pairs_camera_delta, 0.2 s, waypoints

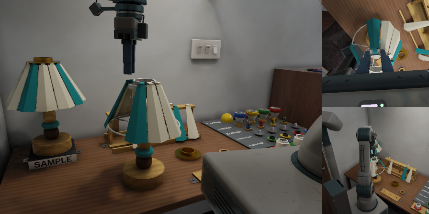R -82 -99 578, -4 96 27, 9 -26 96, 22. Base. Camera 1157, 2 -96 -26

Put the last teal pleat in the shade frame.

position x=+8 y=-21 z=+10 rotation rx=-0.1 ry=+2.9 rz=+0.8 | base forward=+0 left=+0 turn_left=+0.0
